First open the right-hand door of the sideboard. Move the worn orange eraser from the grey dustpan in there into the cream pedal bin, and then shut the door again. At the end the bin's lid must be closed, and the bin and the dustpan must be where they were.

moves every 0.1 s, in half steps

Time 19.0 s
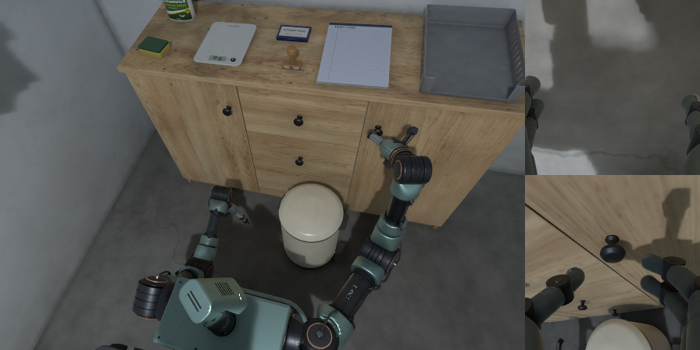C557 R572711415496554584586545475053t500465645i512534647m488535646e562752338 L428855422500600500596500474126t500575645i512426647m488426647e407811347

R498522535
R497522537500498500500
R495520535
R497518532
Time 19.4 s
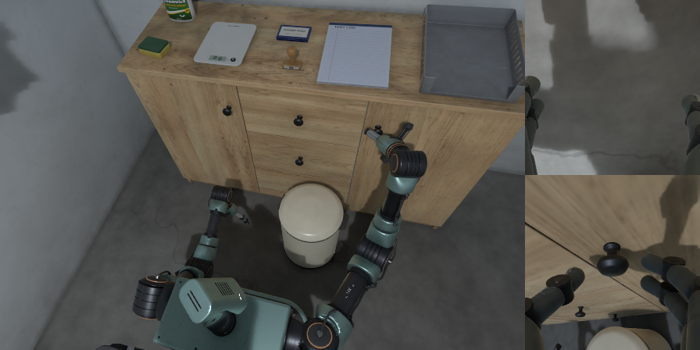C557 R572716423495554584586545476053t500465645i512534647m488535646e559754340 L428855422500600500596500474126t500575645i512426647m488426647e407811347

R497514525
R498510518
R498506511
hold
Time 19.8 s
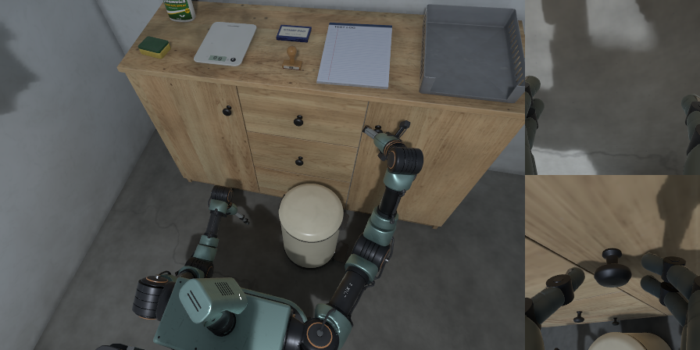C557 R572718426495554584586545476053t500465645i512534647m488535646e557755341 L428855422500600500596500474126t500575645i512426647m488426647e407811347

hold
R499496497
hold
hold
hold
R499496497
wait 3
Rt500508500i500492500m500492500
Rt500512500i500488500m500488500
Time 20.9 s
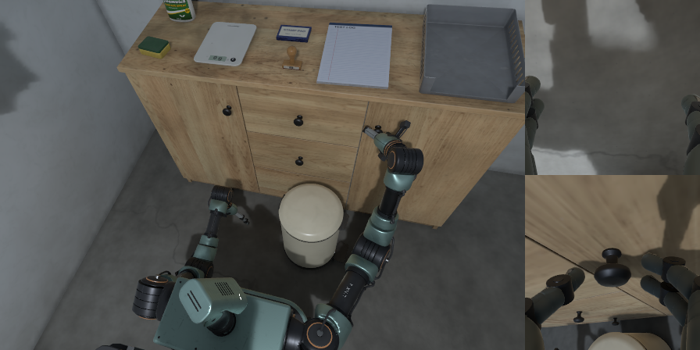C557 R572718426495554584586545476050t500466645i512533647m488533647e557755341 L428855422500600500596500474126t500575645i512426647m488426647e407811347

Rt500512500i500488500m500488500
Rt500512500i500488500m500488500
Rt500502500i500499500m500499500
Rt500506498i500497499m500498499
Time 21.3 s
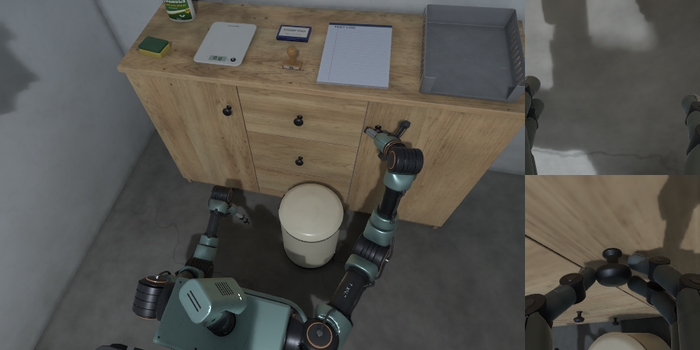C557 R572718426495554584586545476030t500476646i512523647m488522647e557755341 L428855422500600500596500474126t500575645i512426647m488426647e407811347

R500498500t500514494i500490496m500491496
Rt500522490i500483493m500484494
Ri500484494
Rt500523491i500482494m500484495
Rt500522491m500484495
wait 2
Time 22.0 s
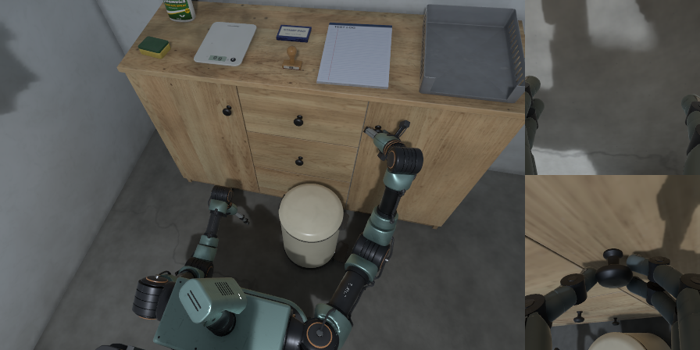C557 R571718426495554584586545476025t500479645i512521646m488520646e557755341 L428855422500600500596500474126t500575645i512426647m488426647e407811347

R500496493
R500496483500496500500
R498496467500492500500
R497496452500488500500
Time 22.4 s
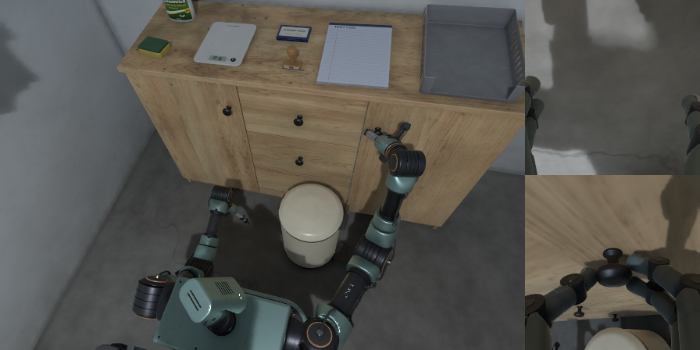C557 R571718423492554584587545480025t500478645i512521646m488520646e559755340 L428855422500600500596500474126t500575645i512426647m488426647e407811347

R495496433500482500500
R496496415500476500500
R500496405500474500500
R505496401500472500500
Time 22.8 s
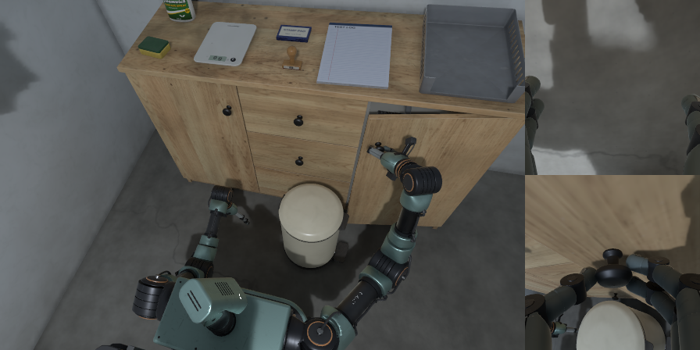C557 R570718407478554581589545494025t500478645i512521646m488520646e569758330 L428855422500600500596500473126t500575645i512426647m488426647e407811347

R508496406499472502500
R513496407499472502500
R517496408500472500500
R522496408500472500500
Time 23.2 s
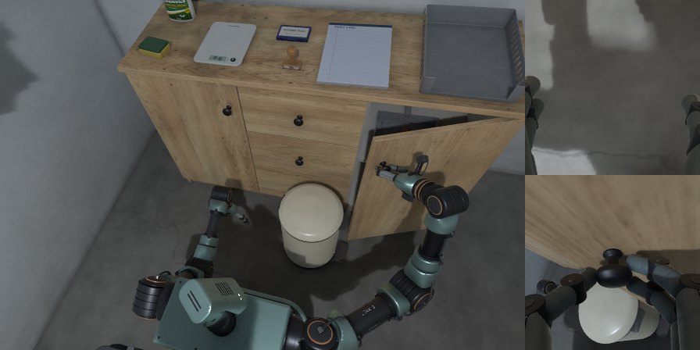C557 R572718388463554575589545512025t500478645i512521646m488520646e581758313 L428855422500600500596500474126t500575645i512426647m488426647e407811347

R526498409500472500500
R529498411500474500500
R530496421500476500500
R525496439499480502500
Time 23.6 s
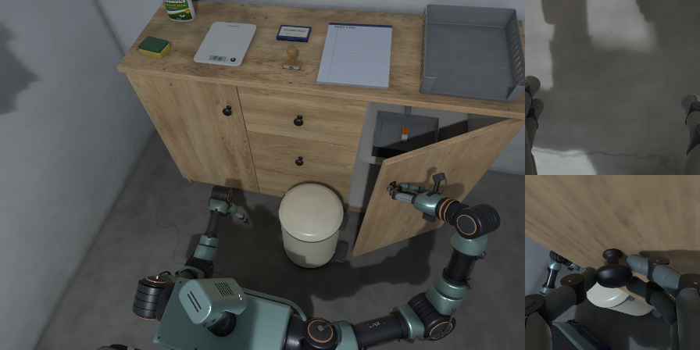C557 R577718371449554567585545528025t500478645i512521646m488520646e589754294 L428855422500600500596500474126t500575645i512426647m488426647e407811347

R518496459499486502500
R509496480
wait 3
Rt500512496i500491497m500492497
Rt500501500i500499500m500499500
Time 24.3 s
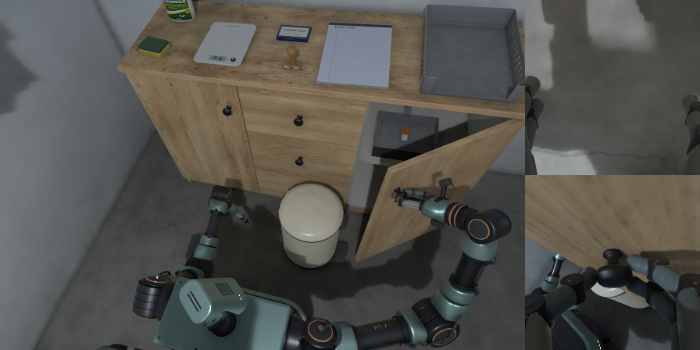C557 R578718368446554565583546531027t500478645i512521646m488521646e590752290 L428855422500600500596500474126t500575645i512426647m488426647e407811347

Rt500499500i500501500m500501500
Rt500497500i500503500m500502500
Rt500497500i500504500m500504500
R498498499t500492500i500509500m500508500
Rt500491500i500509500m500510500
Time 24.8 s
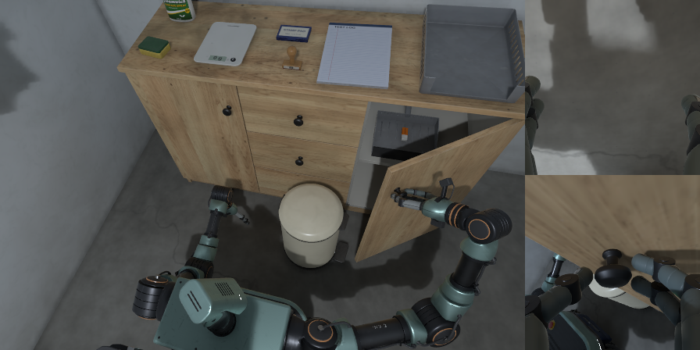C557 R578718368446554565583546531039t500471645i512528647m488527646e590752290 L428855422500600500596500474126t500575645i512426647m488426647e407811347

Rt500493500
hold
hold
R505488489
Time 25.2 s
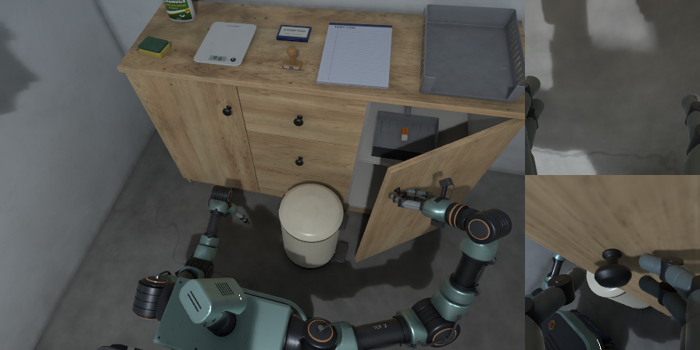C557 R579718368446554565583546531049t500466645i512533647m488533646e590752290 L428855422500600500596500474126t500575645i512426647m488426647e407811347

R521474473
R527450468505504496500
R522426481513512495500
R509406501519520494500
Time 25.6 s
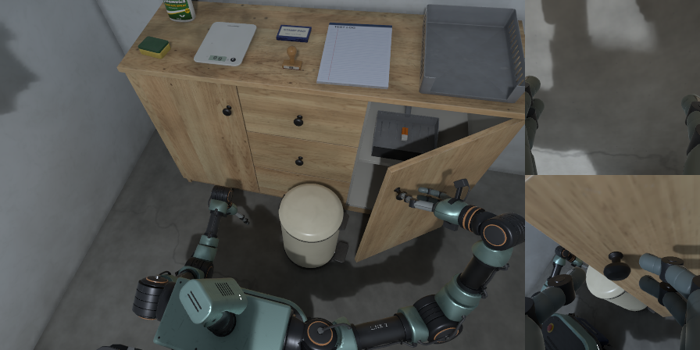C557 R584707363451551571586542529050t500466645i512533647m488533646e590748291 L428855422500600500596500474126t500575645i512426647m488426647e407811347

R501394516523524491500
R496392524527526489500
R494392527527528489500
R489408534523528487500
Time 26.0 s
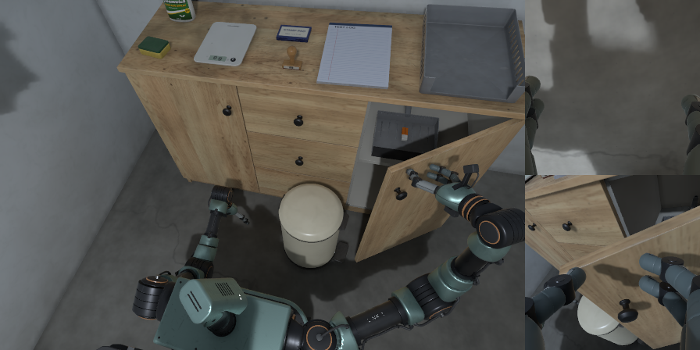C557 R584685369469540586593532518050t500466645i512533647m488533646e587739304 L428855422500600500596500474126t500575645i512426647m488426647e407811347

R478428546521526483500
R467458559517524478500
R456484572514524473500
R447502580510524471500
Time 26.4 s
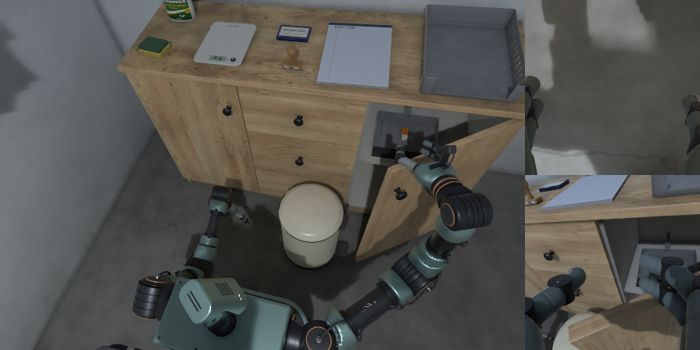C557 R577678382491534594599514505050t500466645i512533647m488533646e580736319 L428855422500600500596500474126t500575645i512426647m488426647e407811347

R445512584509524470500
R443514587509524470500
R445514588509524470500
R450520577506524470500
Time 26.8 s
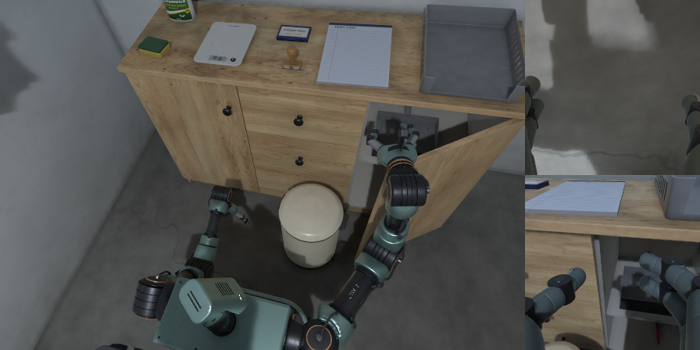C557 R567681400513528595599493489050t500466645i512533647m488533646e564743337 L428855422500600500596500474126t500575645i512426647m488426647e407811347

R454534563505526472500
R463552536504530476500
R474574509502532482500
R485590487500536486500
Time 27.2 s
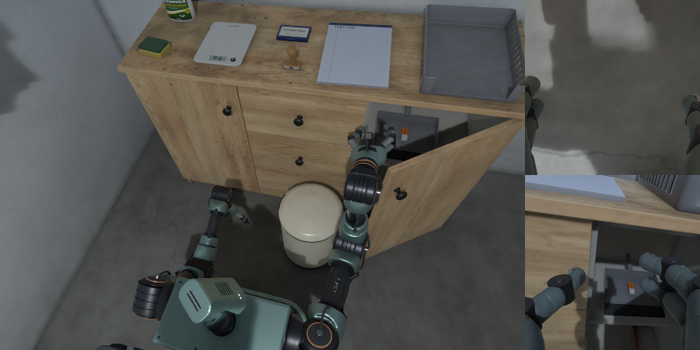C557 R561694406536523591593478469050t500466645i512533647m488533646e543757349 L428855422500600500596500474126t500575645i512426647m488426647e407811347

R494594474501536488500
R499580463500530490500
R508550457499520494500
R513520446499516497500
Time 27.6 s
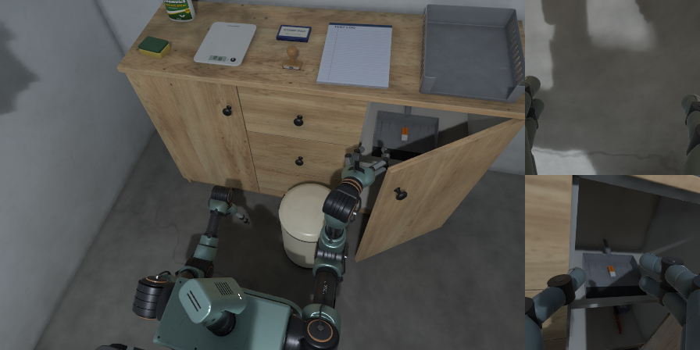C557 R561708399553520583584473453050t500466645i512533647m488533646e528774348 L428855422500600500596500474126t500575645i512426647m488426647e407811347

R514506437500518500500
R514500430500524500500
R518498425500530500500
R519498426500530500500
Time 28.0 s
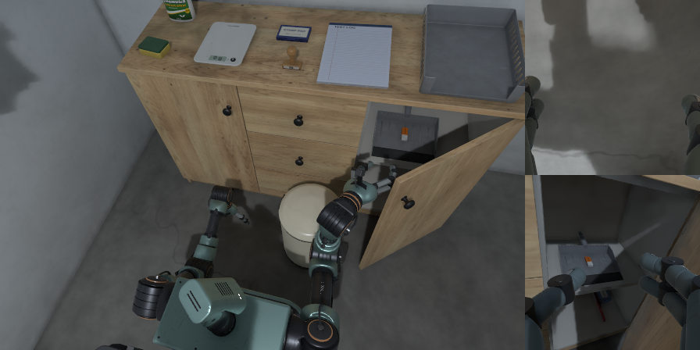C557 R565708384566519572575473439050t500466645i512533647m488533646e524776348 L428855422500600500596500474126t500575645i512426647m488426647e407811347

R522498425500530500500
R525496425500532500500
R527498429500532500500
R530498431501530498500
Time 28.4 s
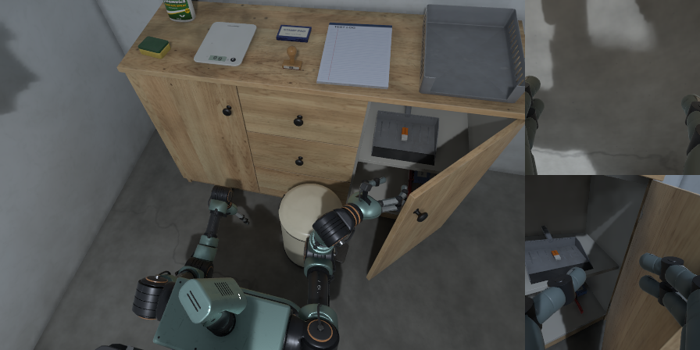C557 R570708369580519557560473425050t500466645i512533647m488533646e519775349 L428855422500600500596500474126t500575645i512426647m488426647e407811347

R534498433501530498500
R531498441500528500500
R524498454500524500500
R518498466500518500500
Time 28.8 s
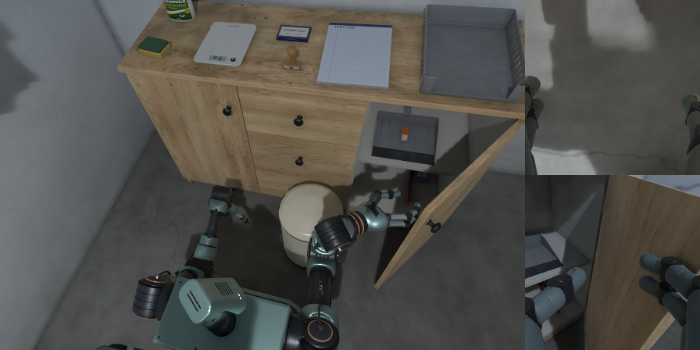C557 R576708358589518542545473415050t500466645i512533647m488533646e522775349 L428855422500600500596500474126t500575645i512426647m488426647e407811347

R513498477500512500500
R510498485
hold
hold
